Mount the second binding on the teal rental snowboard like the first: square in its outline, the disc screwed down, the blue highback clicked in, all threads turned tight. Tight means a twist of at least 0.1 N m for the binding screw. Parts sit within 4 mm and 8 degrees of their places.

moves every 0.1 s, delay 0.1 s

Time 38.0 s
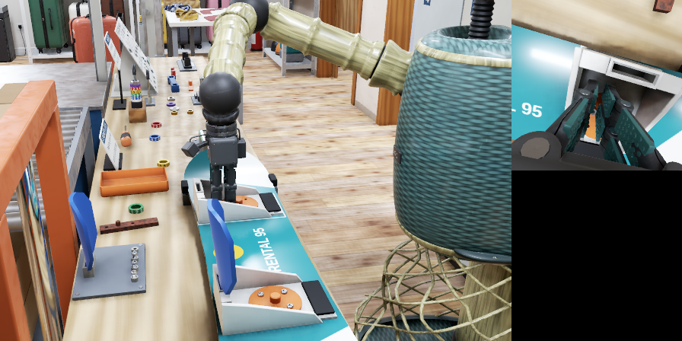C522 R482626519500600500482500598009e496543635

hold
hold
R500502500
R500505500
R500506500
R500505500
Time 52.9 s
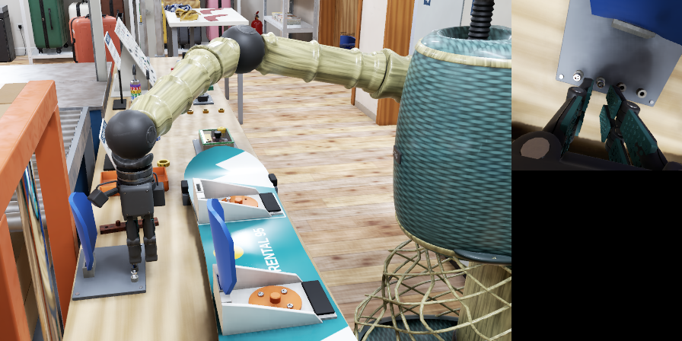C522 R445634477500600500481500598021e491560586

R500508501
R500503501
hold
hold
R500500500
R499500500500500500478
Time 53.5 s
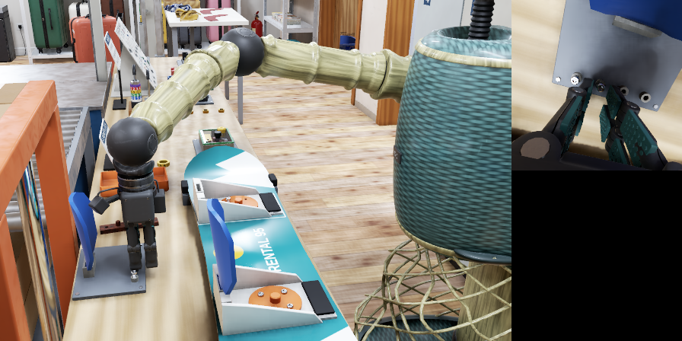C522 R445636477500600500481500598021e491561586

hold
hold
hold
hold
hold
R500490500
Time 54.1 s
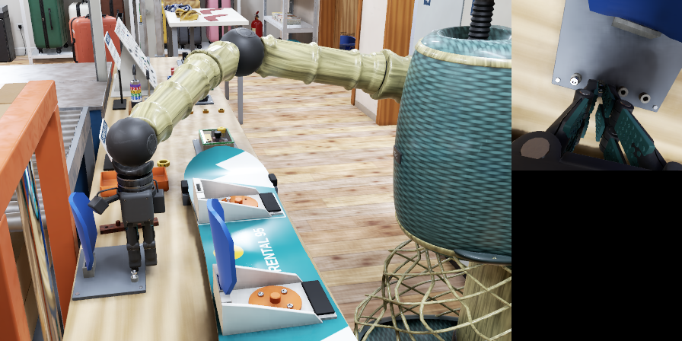C522 R445636477500600500481500598009e491561586

R501480501
R506473506
R511471511
R516466517
R520463522
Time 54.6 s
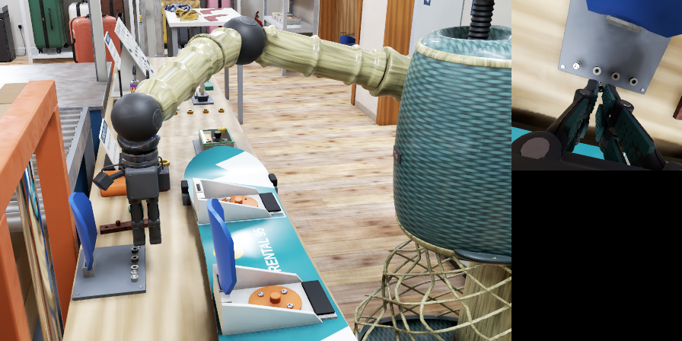C522 R448623480499600500481500598009e492554590

R524463526e505471531
R527466528
R530476532
R533487535
R534495537
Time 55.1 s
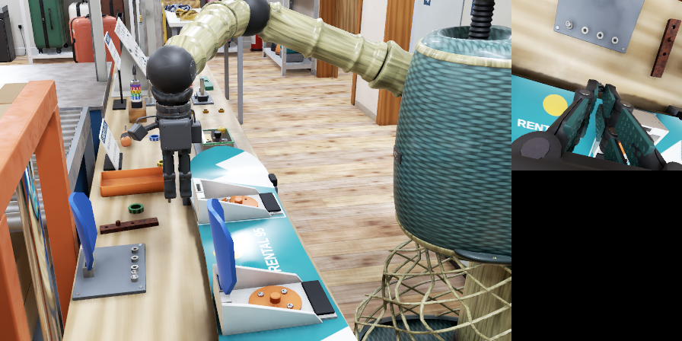C522 R465607498499600499482500598009e495539613

R536498537
R536500537
R535502537
R535508537
R534513536
